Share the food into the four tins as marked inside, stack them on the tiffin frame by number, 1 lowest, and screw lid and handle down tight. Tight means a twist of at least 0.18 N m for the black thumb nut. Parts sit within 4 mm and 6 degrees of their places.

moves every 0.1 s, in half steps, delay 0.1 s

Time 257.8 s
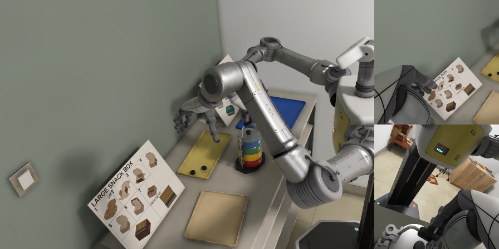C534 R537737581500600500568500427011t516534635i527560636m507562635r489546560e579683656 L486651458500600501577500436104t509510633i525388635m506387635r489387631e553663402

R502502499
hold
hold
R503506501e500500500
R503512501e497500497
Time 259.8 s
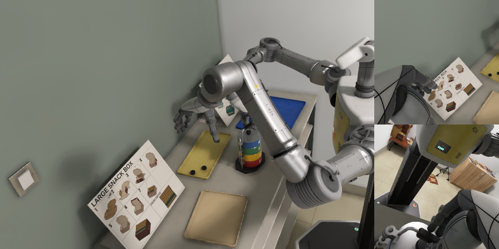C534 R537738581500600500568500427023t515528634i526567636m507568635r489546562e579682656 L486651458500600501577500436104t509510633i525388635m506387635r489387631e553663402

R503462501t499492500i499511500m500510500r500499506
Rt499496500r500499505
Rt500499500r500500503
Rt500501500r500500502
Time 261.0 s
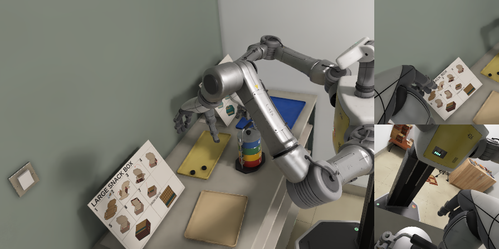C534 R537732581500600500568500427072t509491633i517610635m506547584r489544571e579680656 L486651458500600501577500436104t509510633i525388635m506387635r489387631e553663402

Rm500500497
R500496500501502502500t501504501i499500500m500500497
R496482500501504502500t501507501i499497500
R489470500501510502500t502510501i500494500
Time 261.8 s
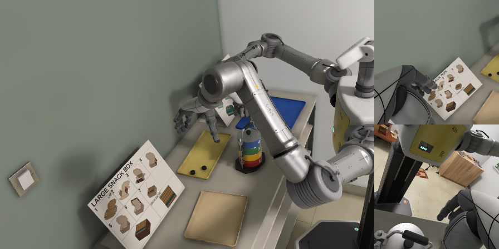C534 R531727580500600500554500416051t511505634i516597636m507547581r489544571e580678655 L486651458500600501577500436104t509510633i525388635m506387635r489387631e553663402

R461508499500538500500t501510500i500491500
R463510500501540502500t501509500i500491500
R465512499501540502500t500500499i500499500
R467514499499538503500t500506499i501493499m500500498r500500499
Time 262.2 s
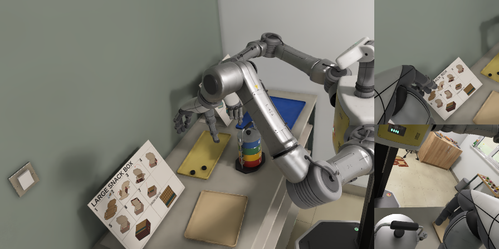C534 R521729580501600501525500403034t513516634i516585636m507547581r489544571e580677656 L486651458500600501577500436104t509510633i525388635m506387635r489387631e553663402

R468514501499538503500t500499500i500497500m500500499r500500501
R468516501501538502500t500502501i500497500m500500501r500500501
R470516500501538502500i500499500m500500501r500500501e503496501
R471518499499540503500t501508499i501491498m500500499r500500498e503496501
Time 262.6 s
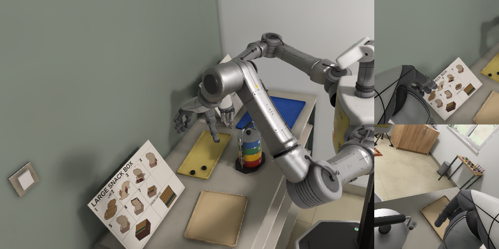C534 R514733580501600501498501400031t513517634i516582636m507547580r489544572e581677656 L486651458500600500577500436104t509510633i525388635m506387635r489387631e553663402

R473520498499540503500t500501500i500500499m500501500r500500499e503498501
R476522499501538502500t500501499i500501500m500500501e503498501
R477522501501538502500t500499500i499505501m500500501r500500501
R478522500501540502500
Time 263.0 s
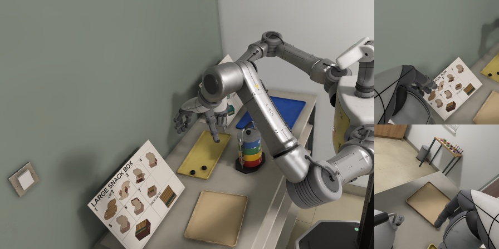C534 R508737580500600501470501405028t514520634i517581635m507547581r489544571e582676657 L486651458500600501577500436104t509510633i525388635m507387635r489387631e553663402

R480524498499540503500
R480524498499538503500
R480524500501538502500
R480526500501538502500
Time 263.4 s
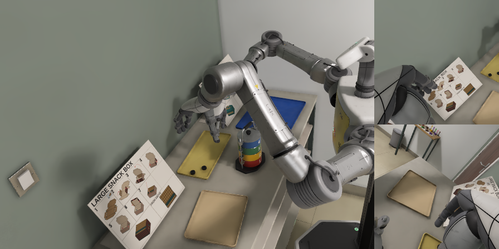C534 R502742580500600501444501417028t514520634i516582635m507547580r489544571e582676657 L486651458500600500577500436104t509510633i525388635m506387635r489387631e553663402

R482526499501538502500
R482526499500540500500
R482526499500540500500e484514492
R482528499501538502500
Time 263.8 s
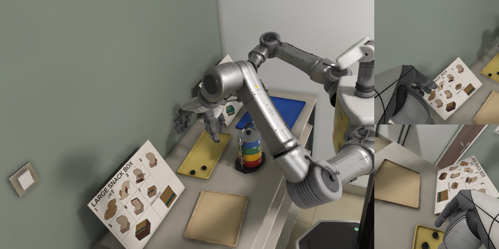C534 R499747579501600501425501433028t514520634i516582635m507547580r489544571e580677656 L486651458500600501577500436104t509510633i525388635m506387635r489387631e553663402

R482528499499538503500
R483528501499538503500
R483528501501540502500
R483528501501540502500
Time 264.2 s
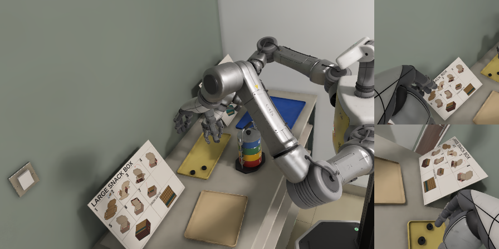C534 R494753579500600500410501456028t514520634i516582635m507547580r489544571e577683655 L486651458500600501577500436104t509510633i525388635m507387635r489387631e553663402

R482528499501538502500
R482528499500538500500
R484530498500538500500
R483530501501538502500
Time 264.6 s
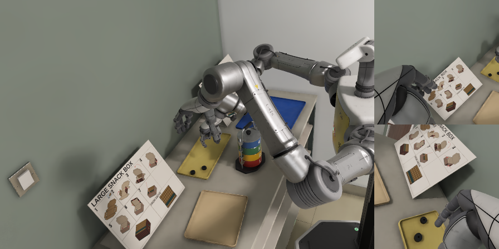C534 R490760579501600500401501483028t514520634i516582635m507547580r489544571e572690652 L486651458500600501577500436104t509510633i525388635m506387635r489387631e553663402

R483530501501540502500e469528474
R482530499500540500500e466524466
R482532499500538500500
R483534501500538500500
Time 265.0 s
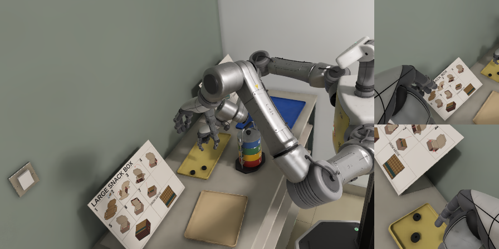C534 R485767579501600500401501515028t514520634i516582635m507547580r489544571e565698645 L486651458500600501577500436104t509510633i525388635m506387635r489387631e553663402

R483532501503538501500
R483532501503538501500
R482534499501538502500
R482536499500538500500e471532456
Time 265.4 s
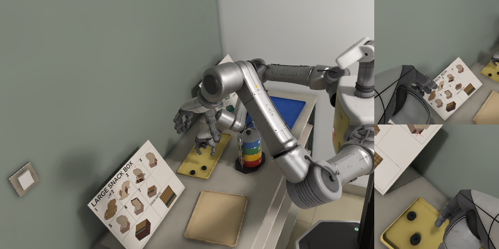C534 R481775579501600500409501542028t514520634i516582635m507547580r489544571e559705637 L486651458500600500577500436104t509510633i525388635m506387635r489387631e553663402

R482540499500538500500e468530450
R485538500501536502500
R489536500501526502500
R494528500500514500500
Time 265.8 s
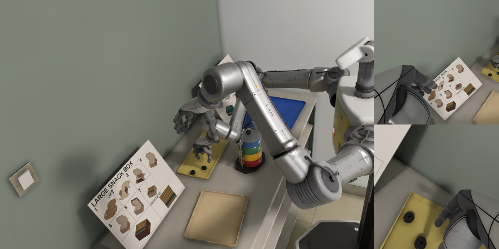C534 R477783578500600500422501563028t514520634i516582635m507547580r489544571e555711629 L486651458500600501577500436104t509510633i525388635m506387635r489387631e553663402

R499516503502506499500
hold
hold
hold
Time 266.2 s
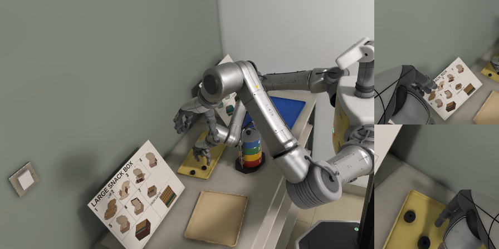C534 R477785579501600500424500565028t514520634i516582635m507547580r489544571e554712628 L486651458500600501577500436104t509510633i525388635m506387635r489387631e553663402

R503518501499500503500t501504500i500496500
R503536503t501507500i500493500
R503542503t502510500i500490500
R503538503t502510500i500489500
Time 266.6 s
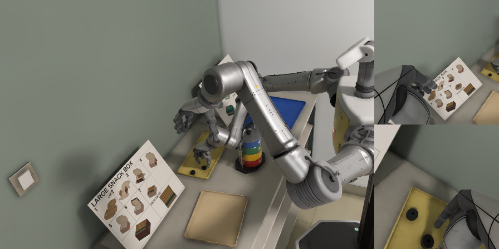C534 R476789578499600500424499565021t514525634i516577636m507547580r489544571e554715628 L486651458500600501577500436104t509510633i525388635m506387635r489387631e553663402

R510542504t501509501i500495500
R499500503500500500500t500502501i500495500
Rt500502500i500496500
R501500502t500502499i500495499r500500499
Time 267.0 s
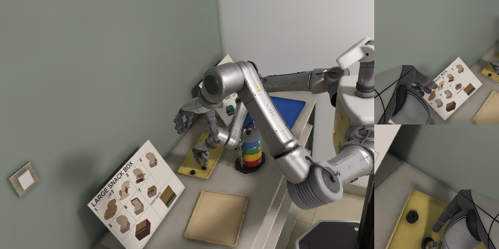C534 R476789579498600500424499565009t516533635i516569636m507547580r489544571e554715627 L486652458500600501577500436104t509510633i525388635m506387635r489387631e553663402

Rt501505499i501494499m500500497r500500497
L505494502
Rt500507498i501494498m500500496r500500497
Rt500498501i500503501m500500502r500500502
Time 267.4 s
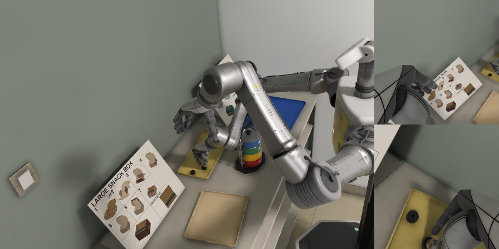C534 R476789579499600500424499565000t517539633i518561634m507547577r489544568e554715627 L486651458500600501577500436104t509510633i525388635m506387635r489387631e553663403

Ri499505501r500500503
Rt499496501
hold
hold
hold
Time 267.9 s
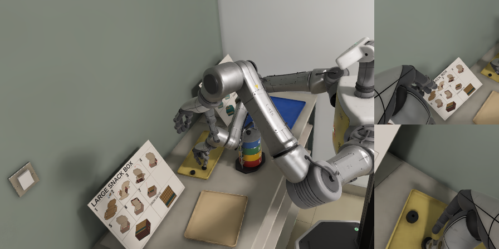C534 R476789579499600500424499565005t516536634i517566635m507547580r489544571e554715627 L486651458500600501577500436104t509510633i525388635m507387635r489387631e553663402

Rt499497500i499503500
R503496501t499493500i499506500
Rt499491500i500510500
R503494501t498489500i500511500
R503484501t498490500i500510500
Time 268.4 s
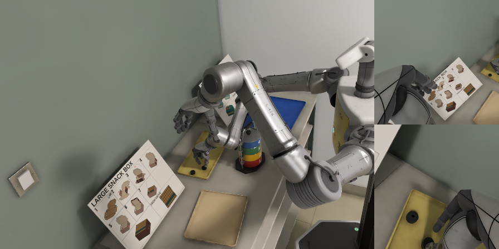C534 R476788579499600500424499565013t515530634i516571635m507547580r489544571e554715627 L486651458500600501577500436104t509510633i525388635m506387635r489387631e553663402

R503470501
R503452503
R503438501i500501500e498464505
R501428502499500498500e498456505
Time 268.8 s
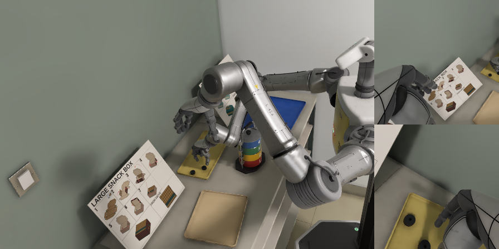C534 R476781579498600500424499565028t514520634i516581635m507547580r489544571e554710629 L486651458500600501577500436104t509510633i525388635m506387635r489387631e553662402

R501426502e496458502
R503418501e496454502
R503410501e499446503
R503404501499500498500
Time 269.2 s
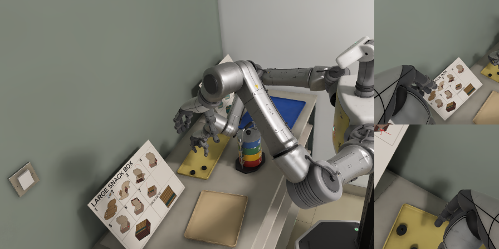C534 R476765579499600500424499565029t513520634i516581635m507547580r489544571e554700630 L486651458500600501577500436104t509510633i525388635m506387635r489387631e553662402

R503402501
R503408501
R503418501
R501436502
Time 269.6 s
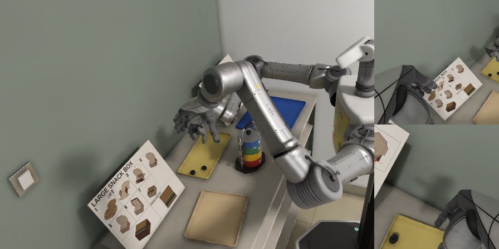C534 R476746578500600499424500565029t513520634i516581635m507547580r489544571e555690631 L486651458500600501577500436104t509510633i525388635m507387635r489387631e553662402

R501456502
R503478503
R503492503
hold
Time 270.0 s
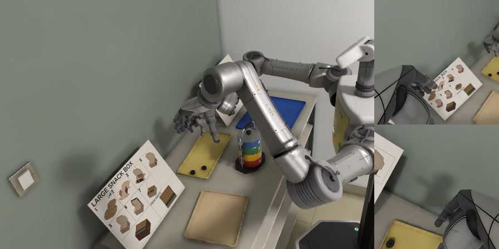C534 R476738579500600499424500565029t513520634i516581635m507547580r489544571e555687631 L486651458500600501577500436104t509510633i525388635m506387635r489387631e553662402

hold
hold
R503498501 B500504496
B500512488
B499522478
